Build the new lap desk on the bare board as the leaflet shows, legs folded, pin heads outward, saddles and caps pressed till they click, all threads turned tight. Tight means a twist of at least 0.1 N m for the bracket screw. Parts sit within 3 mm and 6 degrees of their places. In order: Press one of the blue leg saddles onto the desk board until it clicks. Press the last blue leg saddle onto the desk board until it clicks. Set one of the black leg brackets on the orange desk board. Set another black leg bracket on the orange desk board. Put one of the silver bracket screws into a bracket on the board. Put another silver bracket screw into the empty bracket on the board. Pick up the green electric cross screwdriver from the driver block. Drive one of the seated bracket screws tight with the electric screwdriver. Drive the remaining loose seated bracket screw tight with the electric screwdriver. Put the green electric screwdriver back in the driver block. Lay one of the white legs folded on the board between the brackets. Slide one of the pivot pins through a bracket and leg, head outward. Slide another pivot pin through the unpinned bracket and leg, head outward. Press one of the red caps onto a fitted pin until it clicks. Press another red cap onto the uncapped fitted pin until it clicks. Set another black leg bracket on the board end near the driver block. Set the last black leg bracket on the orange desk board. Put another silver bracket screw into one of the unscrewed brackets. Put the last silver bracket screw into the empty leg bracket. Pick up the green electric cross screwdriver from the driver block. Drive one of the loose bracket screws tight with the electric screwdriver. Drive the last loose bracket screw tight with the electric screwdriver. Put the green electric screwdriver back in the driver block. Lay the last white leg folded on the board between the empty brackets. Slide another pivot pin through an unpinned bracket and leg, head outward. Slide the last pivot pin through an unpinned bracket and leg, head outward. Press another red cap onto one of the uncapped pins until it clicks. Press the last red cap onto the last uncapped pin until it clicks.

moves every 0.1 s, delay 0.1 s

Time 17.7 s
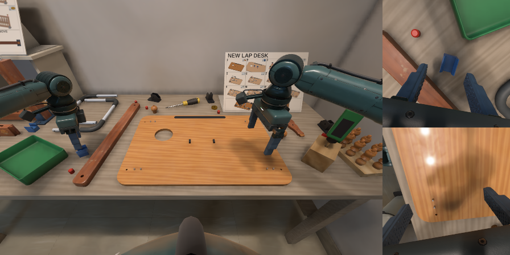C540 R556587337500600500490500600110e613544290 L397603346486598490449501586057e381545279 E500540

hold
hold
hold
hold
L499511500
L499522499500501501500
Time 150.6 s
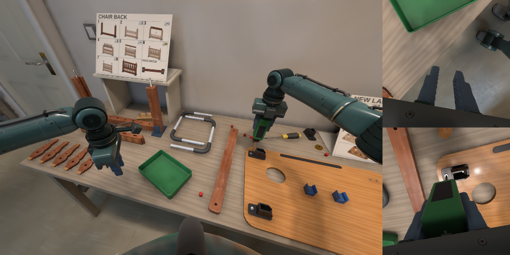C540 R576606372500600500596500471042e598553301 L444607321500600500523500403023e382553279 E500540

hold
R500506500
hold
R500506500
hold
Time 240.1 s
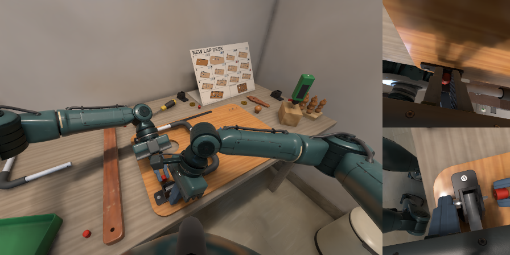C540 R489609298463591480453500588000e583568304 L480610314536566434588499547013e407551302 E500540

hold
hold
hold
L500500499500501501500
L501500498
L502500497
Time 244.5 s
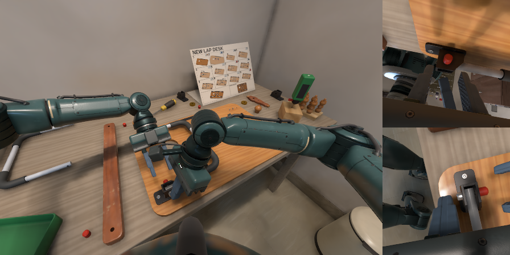C540 R491598298466593482453500588000e583563305 L480598314535567435589499547039e406544301 E500540

R536477517508500484500 L500499500
R540481520509500483500
R542484523509499483500
R541486522508499484500
R527492514505500490500
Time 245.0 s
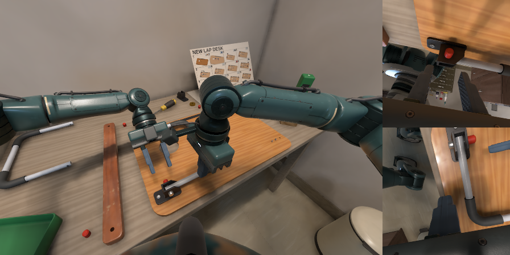C540 R511587307494600497453500588000e587546307 L480597314535567434589500547039e405543301 E500540

R510497505
hold
hold
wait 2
R499501500
hold
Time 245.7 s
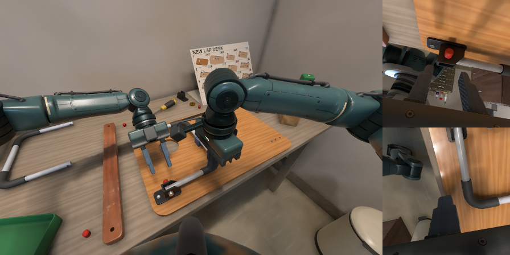C540 R515586310500600500453500588000e589543306 L480597314535567434589500547039e405543301 E500540

hold
hold
B500500503
B502498511
B504495522
B507493534
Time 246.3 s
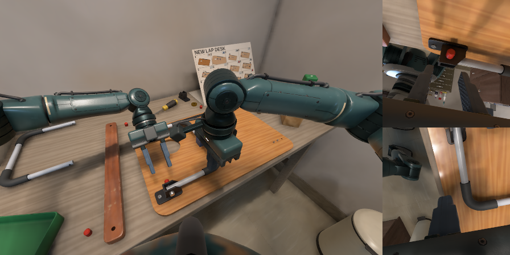C540 R515586310500600500453500588000e589543305 L480597314535567434589500547039e406543302 E500540

B509491545
B511489556
B513487564
B515486571
B516485576
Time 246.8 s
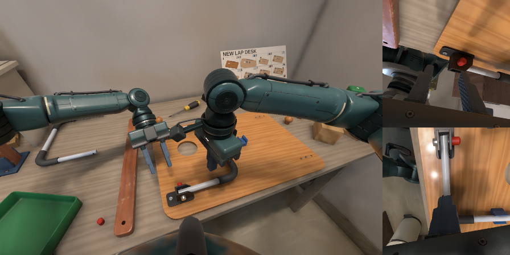C540 R515586310500600500453500588000e590543303 L480597314535567434588500547039e407543303 E500540

B516484580
B516484581
B516484581
B516485578
B516486574
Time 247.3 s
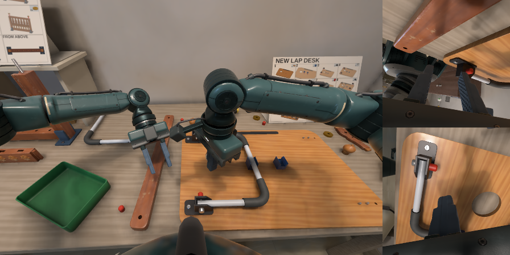C540 R515586310500600500453500588000e590543303 L480597314535567434588500547039e407543303 E500540

B514487569
B512488561
B510489552
B508491542
B506494531
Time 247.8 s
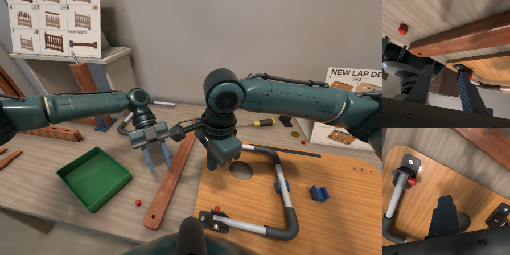C540 R515586310500600500453500588000e590543304 L480597314535567434588499547039e406543302 E500540

B504496519
hold
hold
hold
hold
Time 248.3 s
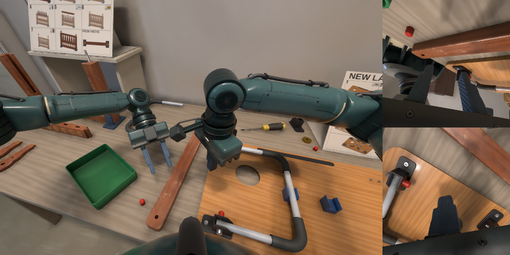C540 R515586310500600500453500588000e589543306 L480597314535567434589500547039e405543301 E500540

hold
L482505490505499503500
L464511480510497506500
L458518473513496507500e457490467
L466522473513497508500
L480515482508498506500
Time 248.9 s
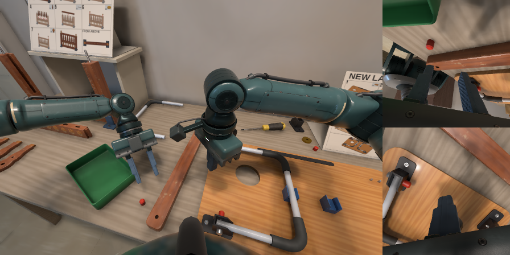C540 R515586310500600500453500588000e589543306 L469601307532576444587500550039e393540293 E500540

L493505493503499502500
hold
hold
L502509496
L504518491
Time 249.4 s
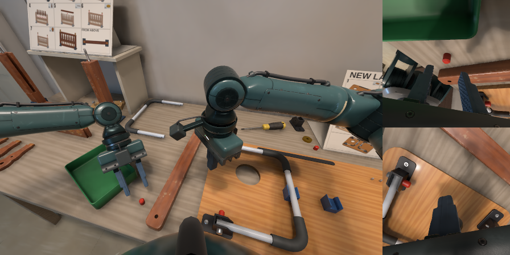C540 R515585310500600500453500588000e589543306 L463604303530582451586500551039e388539287 E500540

L505521490500501501500
L505517491
L505514492
L504510493
L502506496
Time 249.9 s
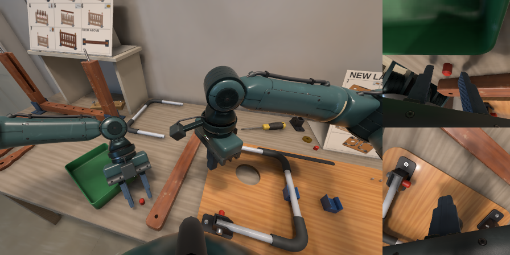C540 R515585309500600500453500588000e589543306 L466613298529582450586501550039e389543288 E500540

L501502499
hold
hold
L500500501500500500461
hold
L500500500
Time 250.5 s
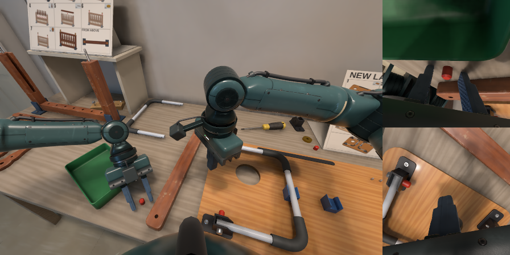C540 R515585310500600500453500588000e589543306 L466615297528582450586500550034e389544289 E500540

hold
hold
hold
hold
hold
R509499517500507500500 L500493500
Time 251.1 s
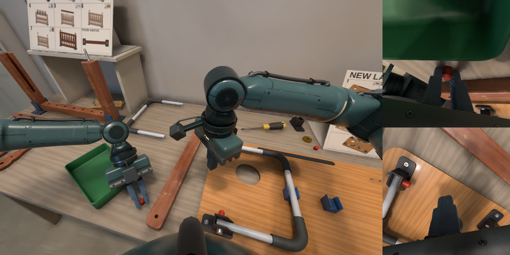C540 R515585310500600500453500588000e589543306 L466615297528582450586500550013e389544289 E500540

R518499534500514500500 L501486501502500499500e497491497
R523500542500518500500 L504486504508501497500e494488494
R524501541500518500500 L507490506513502494500
R524503542500518500500 L508492508516503492500
R524504543501518500500 L509491509518503492500
